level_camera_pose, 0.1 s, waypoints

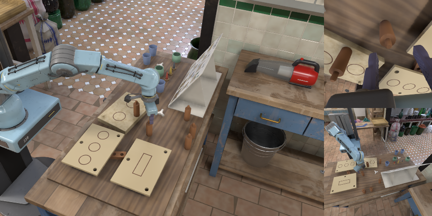R -25 910 947, 0 100 0, 25 0 -97, 50. Base. Camera 1049, 3 68 73, 100 -4 0
R494727487500600500525500403050 B500500500

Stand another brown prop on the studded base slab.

R494731487500600501525500403050
